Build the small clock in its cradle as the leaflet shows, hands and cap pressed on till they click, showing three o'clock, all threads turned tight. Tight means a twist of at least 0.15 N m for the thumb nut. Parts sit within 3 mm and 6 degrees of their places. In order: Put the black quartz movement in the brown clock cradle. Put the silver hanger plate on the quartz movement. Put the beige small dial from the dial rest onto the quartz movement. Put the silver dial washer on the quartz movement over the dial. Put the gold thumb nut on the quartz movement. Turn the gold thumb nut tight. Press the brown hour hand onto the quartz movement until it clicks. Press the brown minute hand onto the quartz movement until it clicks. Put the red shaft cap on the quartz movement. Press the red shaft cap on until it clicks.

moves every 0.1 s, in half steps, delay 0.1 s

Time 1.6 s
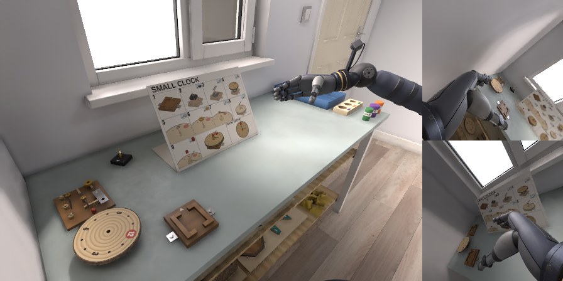C531 R562560412428530437435503576096t515488623i521606624m504606625r487607622l472604602e686569401 L518564260485519597598494517096t515512623i521394624m504394625r487393622l472396602e627568230

hold
Lm500502500
Li498500500m500519499r500511501l500502501
Li496500500m500544485r500542494l502524507
Li495500500m502554462r502563467l506554496
Lm502539457r503549448l507560468
Li498500500m502516470l505537455
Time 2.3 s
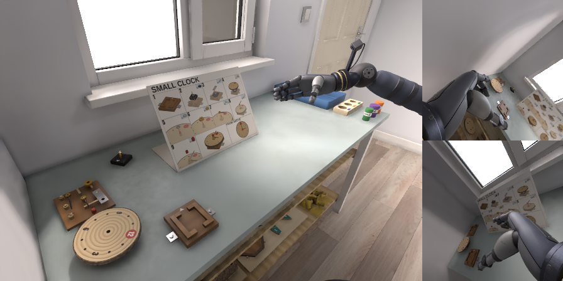C531 R562560412428530437435503576096t515488623i521606624m504606625r487607622l472604602e686569401 L518564260485519597598493517073t515512623i516396624m506453590r489458589l477452596e627568230

Ll501510466
Lm500501494l500500486
Lm500500496r500500498l500498495
Lm500500497r500499496l500499497 B505500500
B517500500
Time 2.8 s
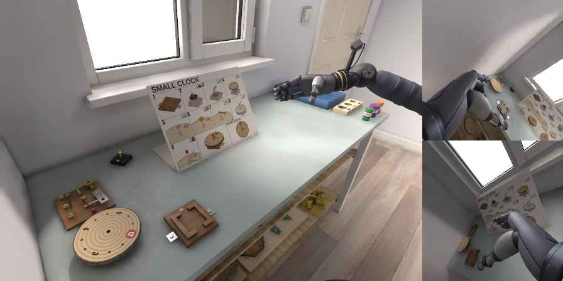C531 R562560412428530437435503576096t515488623i521606624m504606625r487607622l472604602e686569401 L518564260485519597598494517072t515512623i515394624m506456575r490460569l479461561e627568230

Lr500500498 B533500500
Lr500500499 B546500500
B552500500
B551500500
B544500500
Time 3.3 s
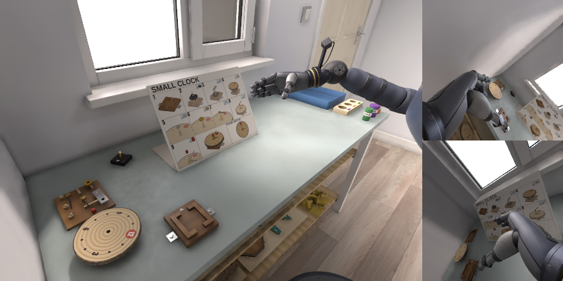C531 R542560422428530437435503576096t515488623i521606624m504606625r487607622l472604602e669569409 L498564270485519597598493517072t515512623i515394624m506456574r490460566l478461560e611568238

B532500500
B517500500
B504500497
B499500490
B500500479
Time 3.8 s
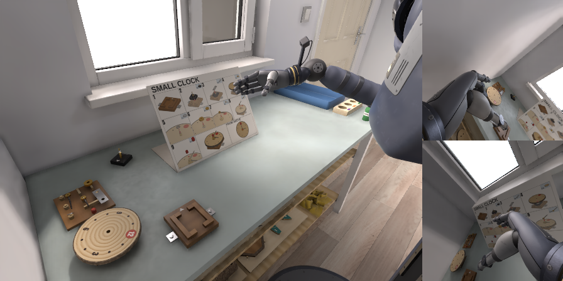C531 R533560427428530438435503576096t515488623i521606624m504606625r487607622l472604602e657569416 L488564276485519597598493516072t515512623i515394624m506456574r490460566l478461560e597568244

R501500502 B502500468
L493502505 B503500459
B503500451
L503498501 B503500443
B503500436
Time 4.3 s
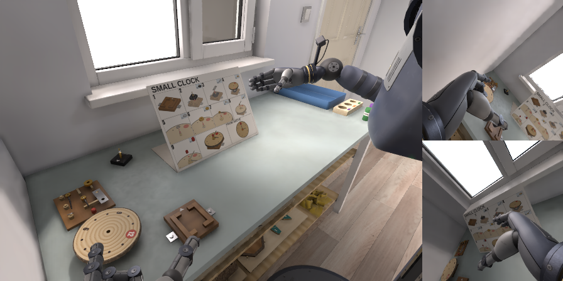C531 R547560437420530449447503585096t515488623i521606624m504606625r487607622l472604602e667569409 L480564294500519598600493502072t515512623i515394624m506456574r490460566l478461560e586568246

R503500501 L501500502 B504500431
B504500426
B504500423
B504500421
B505500420
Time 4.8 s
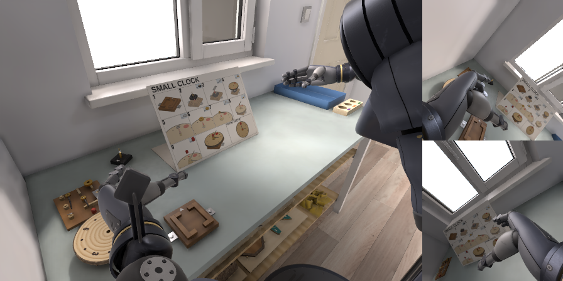C531 R578560450409530473472503596096t515488623i521606624m504606625r487607622l472604602e684569391 L474564331526519595596493474072t515512623i515394624m506456574r490460566l478461560e563568256

B505500420
R500500500 B504500422
B504500426
B504500430
B504500436
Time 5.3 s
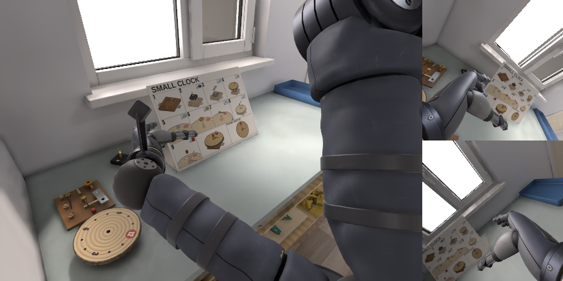C531 R613560454405530501502503600096t515488623i521606624m504606625r487607622l472604602e697569366 L479564370553519583585493447072t515512623i515394624m506456574r490460566l478461560e542568273

R498500501 B503500442
B503500450
L499500498 B503500458
B502500467
R498500501 L499500498 B501500477
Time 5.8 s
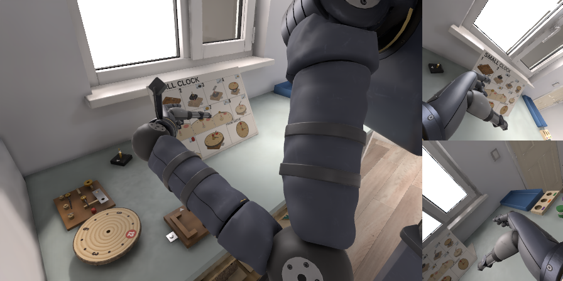C531 R636560451407530519521503598096t515488623i521606624m504606625r487607622l472604602e702569347 L488564395568519571573494432072t515512623i515394624m506456574r490460566l478461560e530568288

B501500487
L499500496
R498500501
hold
hold
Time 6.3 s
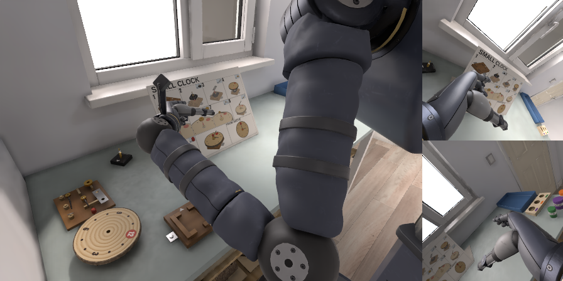C531 R639560450407530522524503597096t515488623i521606624m504606625r487607622l472604602e702569343 L490564399570519568570493429072t515512623i515394624m506456574r490460566l478461560e528568292

hold
L490504502498500507500t500494502i500506502
L479510506497502516500t500488501i500511501
L461516510498504529500t500489501i500512501
L444524515496508540500t500496501i500504501
L434528518494510547500t500482501i500517501m500500498r500500498l501500498
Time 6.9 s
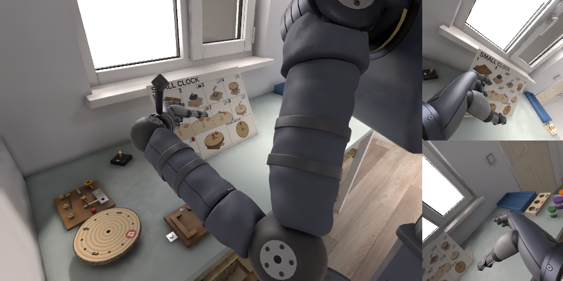C531 R639560450407530522524503597096t515488623i521606624m504606625r487607622l472604602e702569343 L485567399568528567570501428055t515501625i515406626m506456574r490460566l478461560e524568294

L432530517493512550500t500498500i500502500m500500499r500501500l501500500
L434530517491514550500t501485500i501516500m500500498r500500498l500500499
L434530518491516548500t501471496i502529495m500500497r500500497l500500497
L434532518491516548500t500503499i500498499m500500501r500500501l500500501
L432532519490518547500t499508499i499489499l500500502
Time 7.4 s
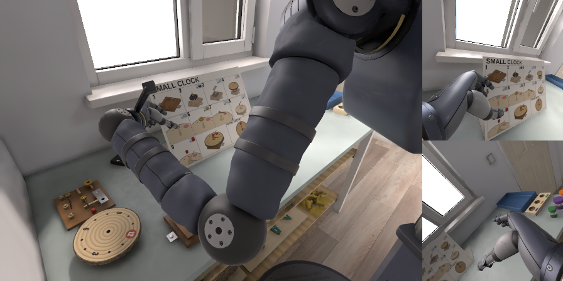C531 R639560450407530522524503597096t515488623i521606624m504606625r487607622l472604602e702569343 L466576404556561556554525419024t516482626i516428626m506456572r490460564l479461558e507567303

L434532518487522545500t499521499i498477500r500500502l500500502
L435532520485522546500t500511499m500500501
L435532520485524544500i500493500
L435532520484526542500
L435532520481526541500
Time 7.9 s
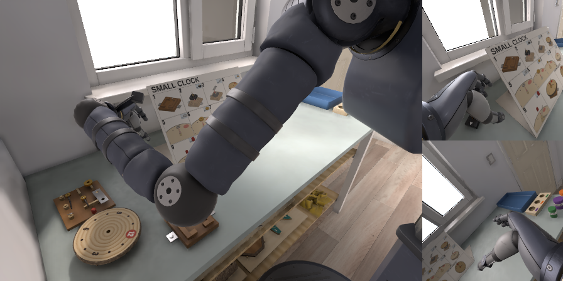C531 R639560450407530522524503597096t515488623i521606624m504606625r487607622l472604602e702569343 L447586409534586538522532408049t515497624i515409625m506456574r490460566l478461560e490561314

L435534520481526539500
L435534520478528538500
L435534520477528536500
L441530518479526534500
L450526515480524527500
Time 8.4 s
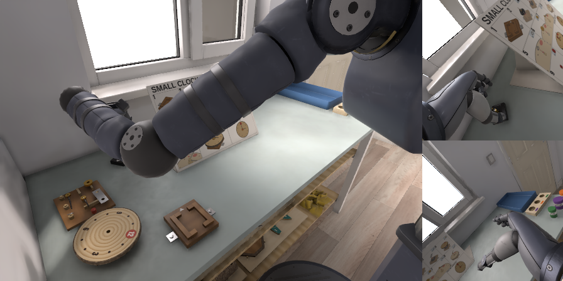C531 R639560450407530522524503597096t515488623i521606624m504606625r487607622l472604602e702569343 L428596414507599514488515402050t515498624i515408625m506456574r490460566l478461560e476551329

L466518511484516519500
L479510506490510512500
L490506502
hold
hold
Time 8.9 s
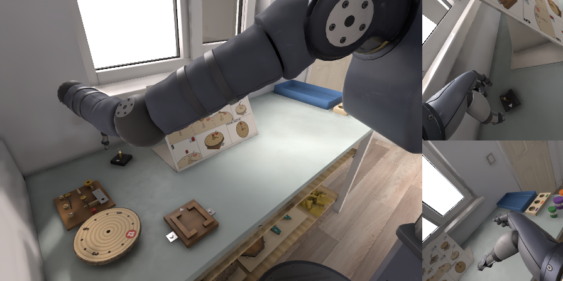C531 R639560450407530522524503597096t515488623i521606624m504606625r487607622l472604602e702569343 L419601416492600502473500404050t515498624i515408625m506456574r490460566l478461560e471546340

hold
hold
hold
L501498502
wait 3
L501514504
L500528504
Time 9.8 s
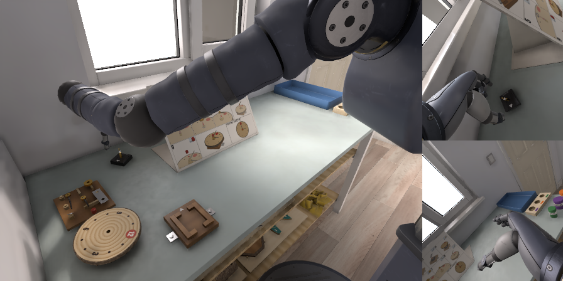C531 R639560450407530522524503597096t515488623i521606624m504606625r487607622l472604602e702569343 L419601416492600502473500404050t515498624i515408625m506456574r490460566l478461560e471546340

L498540505
L496542506
L498536505
L501530502
L502528499
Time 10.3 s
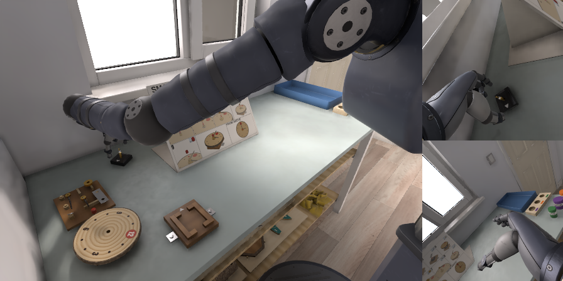C531 R639560450407530522524503597096t515488623i521606624m504606625r487607622l472604602e702569343 L418611417492600503473500404050t515498624i515408625m506456574r490460566l478461560e473549346

L500526500
L498526501
L500526500
L500524500
L499520498t500494500i500504500
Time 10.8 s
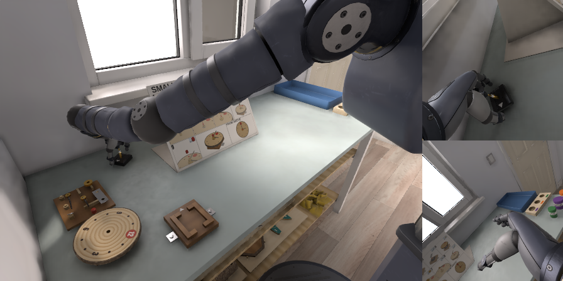C531 R639560450407530522524503597096t515488623i521606624m504606625r487607622l472604602e702569343 L418619417492600502473500404050t515498624i515408625m506456574r490460566l478461560e474550350

L500512500t500493500i500505500
Lt500494500
Lt500495500i500505500
Lt500495500i500505500
Lt500495500i500505500
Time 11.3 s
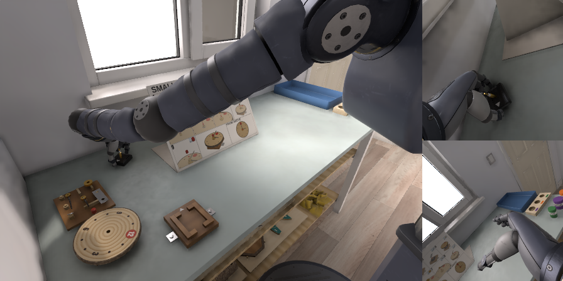C531 R639560450407530522524503597096t515488623i521606624m504606625r487607622l472604602e702569343 L418621417492600502473500404039t515490624i515415625m506456574r490460566l478461560e475551352

Li500505500
Lt500497500i500505500
Lt500496500
Lt500488499i501512499m500500497r500499498l501500498
Lt501479497i502520497r500500497
Lt501479496i502521496m500500497r500500497l501500497
L500498500t502477496i502523496m500500497r500500497
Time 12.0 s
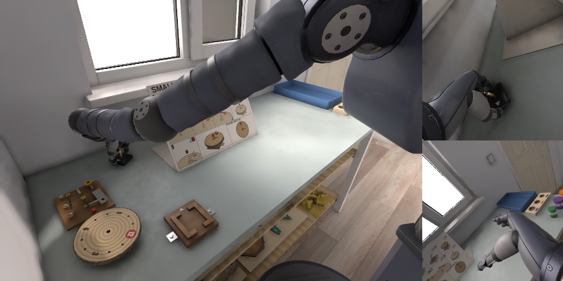C531 R639560450407530522524503597096t515488623i521606624m504606625r487607622l472604602e702569343 L418621417492600502473500404032t515486624i515420625m506456571r490460564l479461558e475551352

L500488500m500500497r500500497l501500497
L500476500m500500497r500500497
L500464500m500500497r500500497l500500498
L502452499501502502500m500500497r500500497l500500498
L506446493500506500500
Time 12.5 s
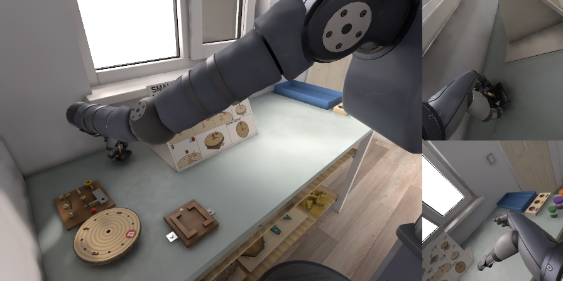C531 R639560450407530522524503597096t515488623i521606624m504606625r487607622l472604602e702569343 L418615417492600502473500404032t515486624i515420625m506456567r491460559l479461554e474550349

L516448485500512500500m500500497r499499498l500499498e487482460
L530468472500526500500e491486454
L546492457499538498500
L553504448499546498500t501477496m500499499r500498499l500499499
L558506444500550500500
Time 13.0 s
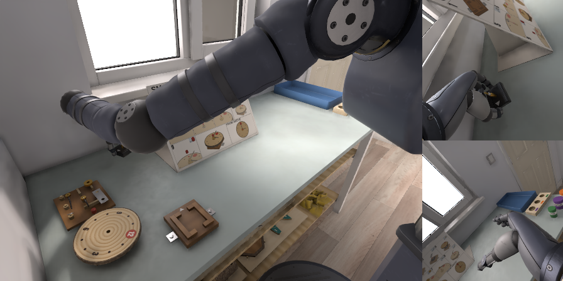C531 R639560450407530522524503597096t515488623i521606624m504606625r487607622l472604602e702569343 L426607410492600504451500413032t515486624i515420625m506456563r490459557l479460552e472547338

L560506443500552500500
L560506443499552498500
L558506444499552498500
L558508444499550498500
L558508444499550498500
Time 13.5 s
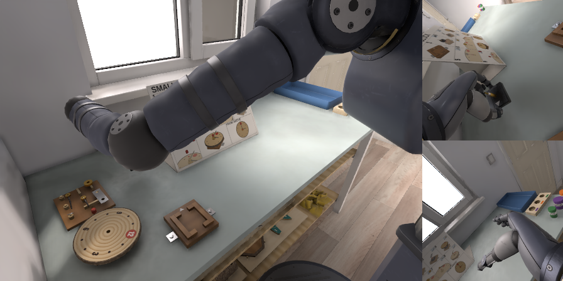C531 R639560450407530522524503597096t515488623i521606624m504606625r487607622l472604602e702569343 L444608393495600508414499449033t515486624i515420625m506455563r490458556l478459551e474547323

L558508444499552498500
L559506446499552498500
L559506446499550498500
L558506444500550500500
L558506444500550500500
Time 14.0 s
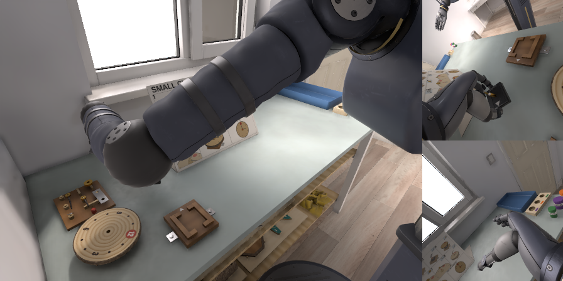C531 R639560450407530522524503597096t515488623i521606624m504606625r487607622l472604602e702569343 L460610378499600509400499496033t515486624i515420625m506455563r490458556l478459551e477546313

L558506444499550498500e507482467
L559506446499550498500
L559506446499552498500
L559506446500550500500
L558506444498550501500
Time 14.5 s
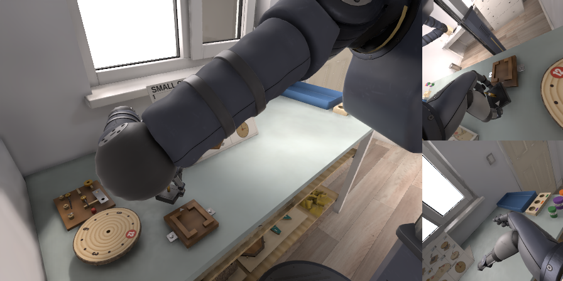C531 R639560450407530522524503597096t515488623i521606624m504606625r487607622l472604602e702569343 L474611364503600509408500539033t515486624i515420625m506455563r490458556l478459551e479542306

L557506446497550499500
L553506452499544498500
L545504460500538500500
L532502471500528500500
L519502482499516498500
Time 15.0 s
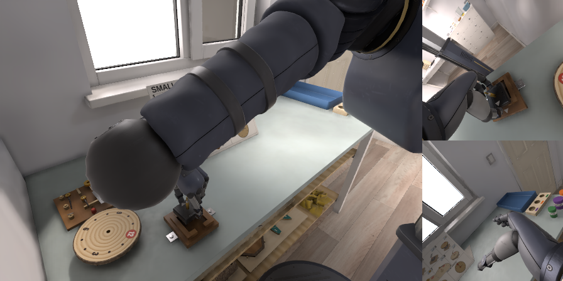C531 R639560450407530522524503597096t515488623i521606624m504606625r487607622l472604602e702569343 L488613351506600506431499573033t515486624i515420625m506455563r490458556l478459551e482537298

L509502490499508498500
L501500497
hold
hold
hold
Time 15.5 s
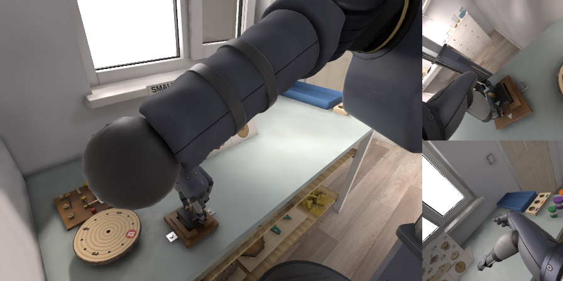C531 R639560450407530522524503597096t515488623i521606624m504606625r487607622l472604602e702569343 L490613349507600506435500576033t515486624i515420625m506455563r490458556l478459551e482536297

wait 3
L499500498
hold
L500500500
hold
L500502500
L502506499498498501500
L501510497
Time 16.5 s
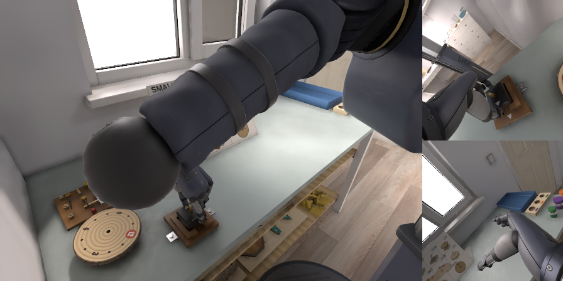C531 R639560450407530522524503597096t515488623i521606624m504606625r487607622l472604602e702569343 L490613349507600506435500576033t515486624i515420625m506455563r490458556l478459551e482536297

L499512498
L502516499
L500516500
L500512500
hold
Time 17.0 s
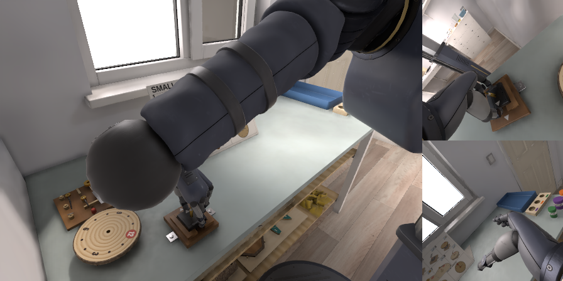C531 R639560450407530522524503597096t515488623i521606624m504606625r487607622l472604602e702569343 L490617349507600505435501576033t515486624i515420625m506455563r490458556l478459551e482537298

L503504501
hold
L500504500
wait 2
Lt501483497i502517497l500499500
Lt500494500i500506500l500499500
Lt500501500i500499500l500501500
Lt500502500i500498500l500501500
Lt500503500i500497500
Lt500504500i500496500
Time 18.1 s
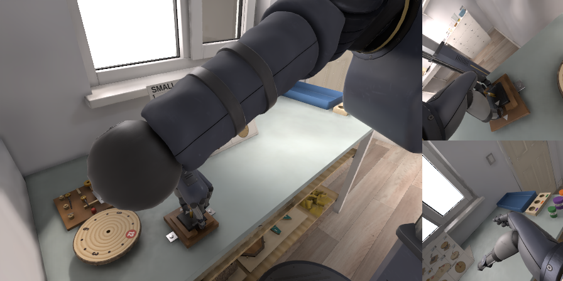C531 R639560450407530522524503597096t515488623i521606624m504606625r487607622l472604602e702569343 L490618349507600505435500576035t516487624i515418625m506455563r490458556l478459551e482538298

Lt500509500i500492500m500501505r500501502l500500503
Lt499510500i500491500m500501506r500502506l501501503
Lt499510500i500493500m500500506r500500505l501501506
Lt499508500i500496500m500500506r500501503
L501500502i500501500m500500505r500500502l500501504
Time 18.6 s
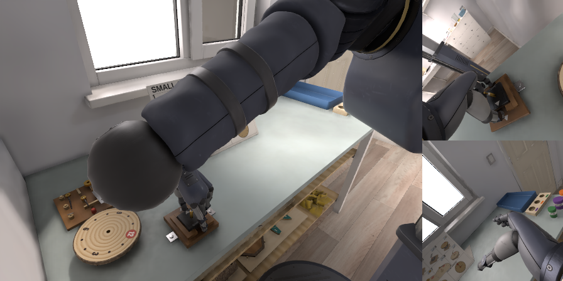C531 R639560450407530522524503597096t515488623i521606624m504606625r487607622l472604602e702569343 L490618349506600505435500576048t516496624i515408626m506456569r490459561l478460556e482538298

L501492502i500503500m500500504r500500502l500500502
L500482500t500493500i500506500m500500501r500500503
L500466500t501483500i501513500m500500498r499500500l501499499
L500450500t501474498i501521499m500500497r500500497l501499497
L499444498t500503500i500496500m500500501r500500502l500500501
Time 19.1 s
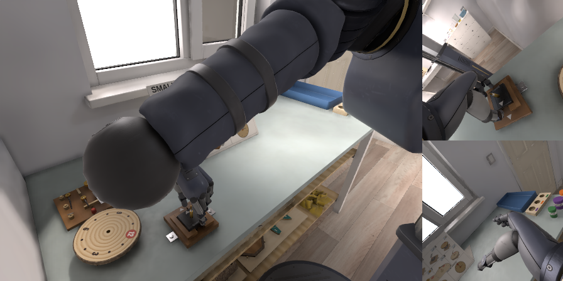C531 R639560450407530522524503597096t515488623i521606624m504606625r487607622l472604602e702569343 L490611349507600505435500576028t516483624i516423625m506456572r490459563l479460557e482535296

L500448500i499489500r500501503l500500502
L500462500l500500502
L500476500m500500501l500501501
hold
hold
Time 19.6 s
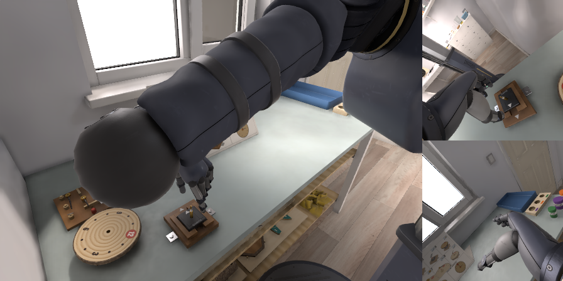C531 R639560450407530522524503597096t515488623i521606624m504606625r487607622l472604602e702569343 L490602349507600505435500576045t515495625i515412626m506456574r490460566l478461560e482533294

hold
L500500500
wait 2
Li500499500
Lt500504500i500494500
Lt500510500i500488500
Lt500514499i500486499
Lt500512499i500490498
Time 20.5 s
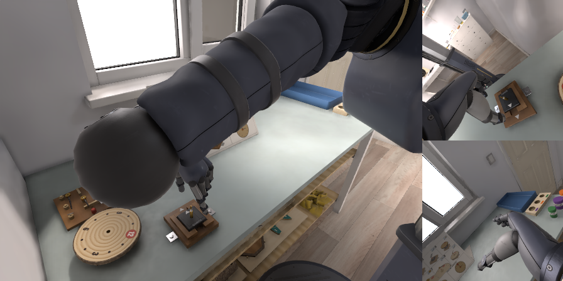C531 R639560450407530522524503597096t515488623i521606624m504606625r487607622l472604602e702569343 L490602349507600505435501576058t515502625i515402626m506456574r490460566l478461560e482533294

Lt500507498
hold
Lt500502500
hold
hold
L493500509501494502500t500488502i500505502
